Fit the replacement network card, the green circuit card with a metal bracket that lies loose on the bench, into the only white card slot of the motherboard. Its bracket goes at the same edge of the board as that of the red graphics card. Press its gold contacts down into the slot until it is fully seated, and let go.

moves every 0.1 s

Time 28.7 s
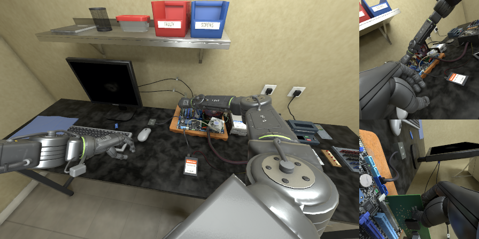C545 R502632417496576565402484512000t512535603i520542605m505543605r492536547l482535543e564568332 L451596307534594504444523420017t513475604i520446605m506445605r492466556l482467550e397513237

R499501498
R500501498499499500500
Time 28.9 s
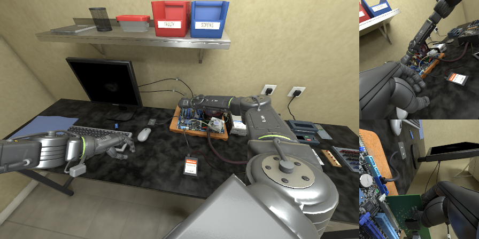C545 R502632417496576565402484512000t512535603i520542605m505543605r492536547l482535543e564568332 L451596307534594504444523420017t513475604i520446605m506445605r492466556l482467550e397513237

R500501498
R500500499
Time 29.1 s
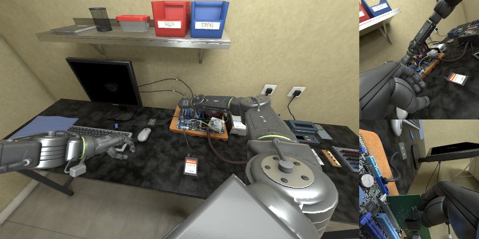C545 R502633417495577564402484512000t512535603i520542605m505543605r492536547l482535543e564569332 L451596307534594504444523420017t513475604i520446605m506445605r492466556l482467550e397513237

hold
hold
